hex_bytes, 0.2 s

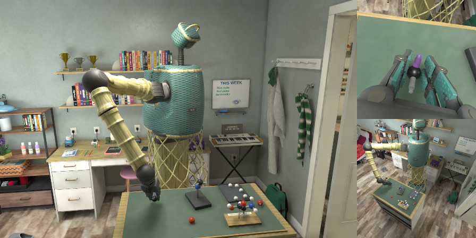R -135 699 1151, 9 81 57, 99 -2 -14, 28. Camera 769, 0 25 97, 100 1 0

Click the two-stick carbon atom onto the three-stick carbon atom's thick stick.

97B95F71E8746F5723FFF
